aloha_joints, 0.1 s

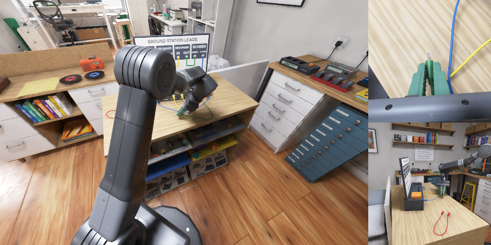R joints 85 47 60 35 86 -112, 180 -556 43, 56 21 -80, 35 -94 0, 11. Torso joints 356. Base. Head -60 45. Camera -130 -74 540, 36 -61 -71, -87 -50 0
[1.489, 0.813, 1.042, 0.612, 1.505, -1.960, 0.10, 0.356, 0.000, 0.000, 0.000, -1.046, 0.784]

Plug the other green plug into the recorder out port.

[1.504, 0.800, 1.041, 0.655, 1.379, -1.771, 0.00, 0.356, 0.000, 0.000, 0.000, -1.045, 0.784]
